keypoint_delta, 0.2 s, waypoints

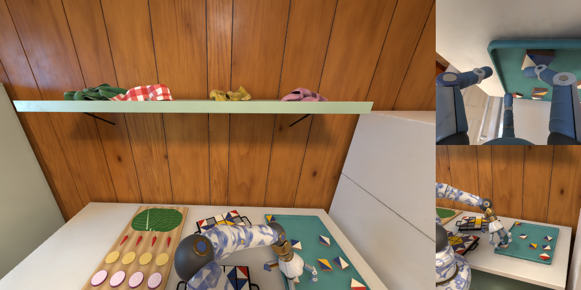R 324 718 377, 47 87 -15, 54 -15 83, 59, tips 0 -39 142, 32 18 141, -32 19 141. Base. Camera 768, 0 35 94, 100 0 0

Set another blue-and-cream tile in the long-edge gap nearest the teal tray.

R530492528459516527450527503t500506498i493496498m508496498 B500500500
